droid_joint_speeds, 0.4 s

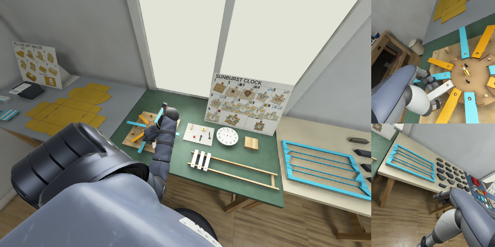R joints -34 47 50 125 64 -78 0, 351 -481 242, 0 0 -100, 100 0 0, 96, tips 15 -12 123, 21 106 124, 4 106 125, -13 107 122, -28 104 102. L joints 7 -4 29 100 -48 -115 98, 314 446 42, -4 3 -100, 79 -61 -5, 23, tips 15 -28 124, 24 -66 126, 7 -66 125, -10 -40 65, -22 -39 58. Torso joints 789. Base. Head 39 52. Camera 109 48 704, 48 39 -78, 63 -78 0

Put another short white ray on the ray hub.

[0.00, 0.00, 0.01, 0.01, 0.00, -0.01, 0.00, 0.00, 0.000, 0.000, 0.000, 0.000, 0.000, 0.000, 0.000, 0.000, 0.000, 0.000, 0.000, 0.000, 0.000, 0.000, 0.000, -0.38, 0.13, -0.43, 0.51, 0.24, 0.11, -0.61, 0.80, 0.001, -0.004, -0.001, 0.000, 0.001, 0.000, 0.000, 0.000, 0.000, 0.000, 0.000, 0.000, 0.000, 0.000, 0.000, -0.001, 0.000, 0.000, 0.000, 0.00, 0.00]
